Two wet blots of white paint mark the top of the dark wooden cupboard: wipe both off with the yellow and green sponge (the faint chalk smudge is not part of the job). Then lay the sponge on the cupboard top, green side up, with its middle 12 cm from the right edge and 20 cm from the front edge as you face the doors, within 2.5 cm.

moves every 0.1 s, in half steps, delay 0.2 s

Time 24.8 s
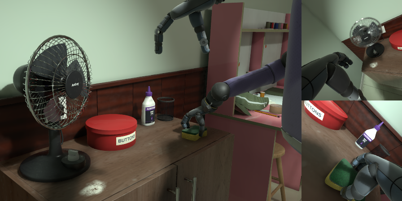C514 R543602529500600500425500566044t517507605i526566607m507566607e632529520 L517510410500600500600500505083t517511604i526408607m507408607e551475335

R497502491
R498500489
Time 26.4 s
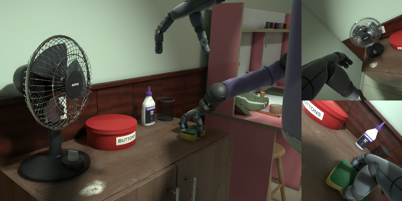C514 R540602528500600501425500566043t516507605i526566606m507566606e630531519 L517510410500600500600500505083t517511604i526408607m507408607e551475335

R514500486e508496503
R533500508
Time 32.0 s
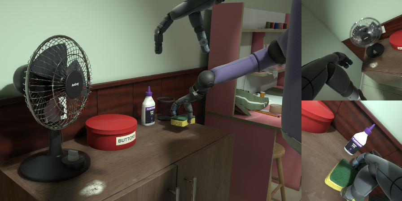C514 R532593546500600500425500566045t517506605i526567607m507567607e621520527 L517511410500600500600500505083t517511604i526408607m507408607e551475335

R493496510
R483496522
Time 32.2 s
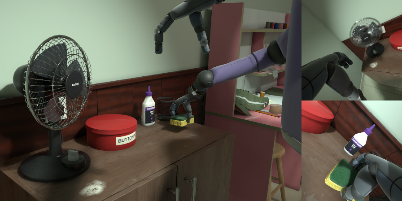C514 R532593546500600500425500566045t517506605i526567607m507567607e620520527 L517510410500600500600500505083t517511604i526408607m507408607e551475335

R478502529
R482512527
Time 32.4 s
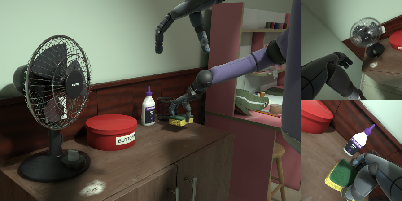C514 R531593548500600500425500566045t517506605i526567607m507567607e619520527 L517510410500600500600500505083t517511604i526408607m507408607e551475335

R489520517
R497526505
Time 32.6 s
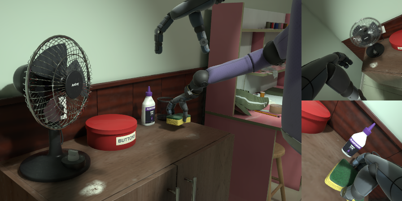C514 R528594552500600500425500567045t517506605i526567607m507567607e616521527 L517510410500600500600500505083t517511604i526408607m507408607e551475335

R500526500
R501522498
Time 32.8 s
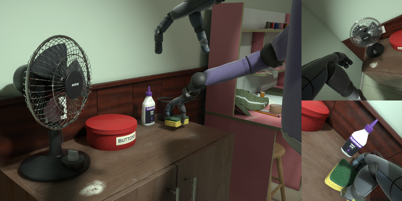C514 R527597553500600500425500567045t517506605i526567607m507567607e614523525 L517510410500600500600500505083t517511604i526408607m507408607e551475335

R502512497
hold
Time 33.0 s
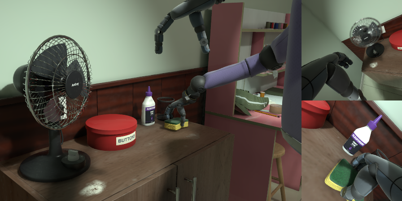C514 R527600553500600500425500566045t517506605i526567607m507567607e613525523 L517510410500600500600500505083t517511604i526408607m507408607e551475335

R504498498
hold
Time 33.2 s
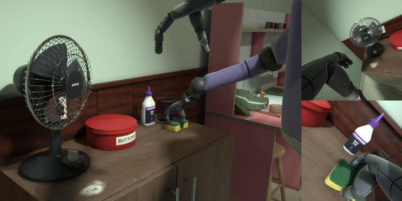C514 R527601553500600501425500566045t516506605i526567607m507567607e612526523 L517510410500600500600500505083t517511604i526408607m507408607e551475335

hold
Rt500502501i500501500m500502500
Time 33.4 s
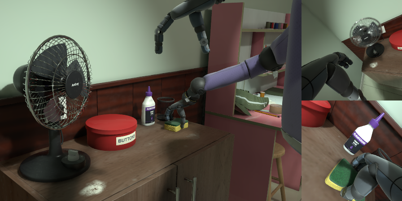C514 R527601553500600501425500566045t516506605i526567607m507567607e612526523 L517510410500600500600500505083t517511604i526408607m507408607e551475335

Rt500495501i500511500m500511500
Rt500491500i500516500m500516500
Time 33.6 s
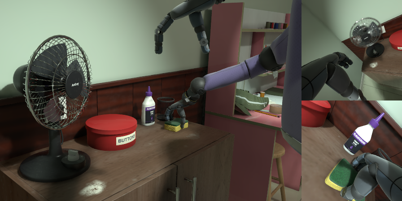C514 R527601553500600501425500566045t516506605i526567607m507567607e612526523 L517510410500600500600500505083t517511604i526408607m507408607e551475335

Rt500492499i500515499m500515499
Rt500494499m500510499
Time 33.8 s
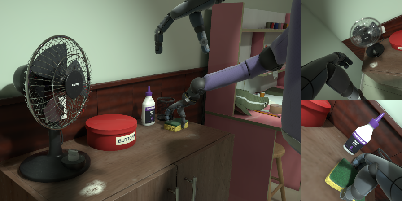C514 R527601553500600501425500566056t516502606i526573607m507573607e612526523 L517510410500600500600500505083t517511604i526408607m507408607e551475335

Ri500504500m500504500
Rt500499500
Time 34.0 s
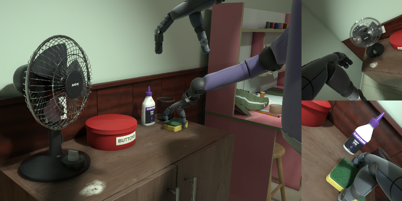C514 R527601553500600500425500567070t516497605i526583607m507583607e612526523 L517511410500600500600500505083t517511604i526408607m507408607e551475335

R501492498i500501500m500501500
R501478498
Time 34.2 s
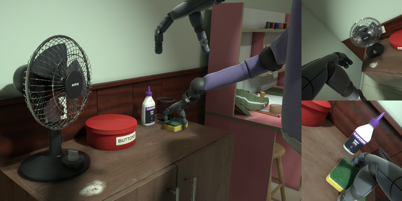C514 R527601553500600500425500567075t516495605i526585607m507585607e612526523 L517511410500600500600500505083t517511604i526408607m507408607e551475335

R503460499t501498500i500503500m500503500
R504440498
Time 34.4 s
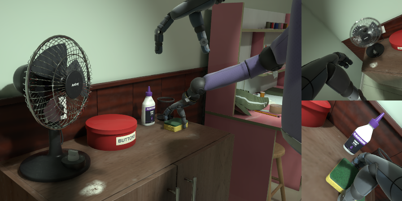C514 R527601553500600500425500567075t516495605i526585607m507585607e612526523 L517510410500600500600500505083t517511604i526408607m507408607e551475335

R508428496t500496500i500504500m500504500e517448533
R522426486e524438536
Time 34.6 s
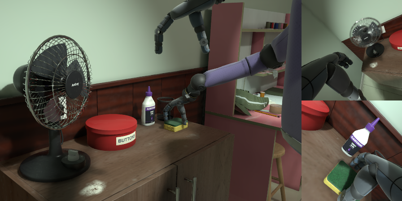C514 R527596553500600501425500567077t517494605i526587607m507587607e613524524 L517510410500600500600500505083t517511604i526408607m507408607e551475335

R534432475t500497500i500503500m500503500e535442531
R544444460e549468516
